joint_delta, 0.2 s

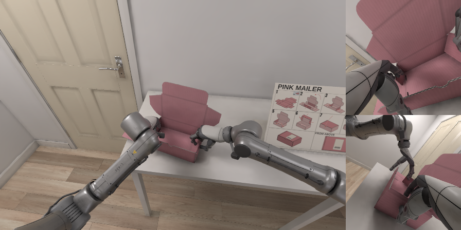R joints 40 45 -57 110 66 -34 -10, 596 -39 53, 12 31 -94, 32 89 34, 7, tips 17 35 122, 20 63 123, 6 52 71, -11 47 60. L joints 21 19 -30 114 3 -86 38, 617 161 62, 9 -1 -100, -100 3 -9, 104, tips 9 9 133, 25 -112 135, 7 -113 134, -12 -114 131. Torso joints 789. Base. Camera 137 11 644, 73 10 -67, 13 -99 0

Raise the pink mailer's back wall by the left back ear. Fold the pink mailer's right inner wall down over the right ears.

R498498499495504505495493t504524490i502483491m500499500r500500499 L501500500499500500500500t500500500i500500500m498497500r501503500 B500500500
